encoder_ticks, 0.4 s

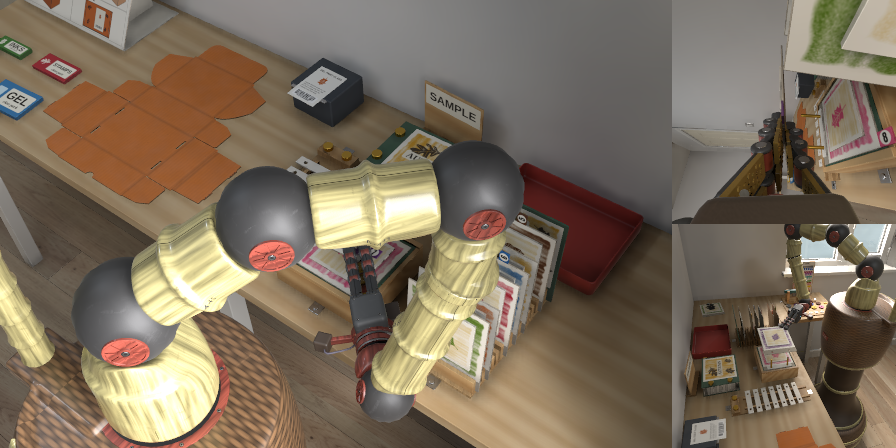R joints 45 56 24 121 91 87 -118, 443 -20 958, 70 71 -6, 4 -13 -99, 1. Torso joints 324. Base. Camera -253 -620 2075, 49 45 -75, 61 -79 -8
2560,2686,2320,3426,3083,3033,700,1,324,0,0,2048

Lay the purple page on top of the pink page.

2555,2727,2336,3398,3111,3037,702,0,324,0,0,2048
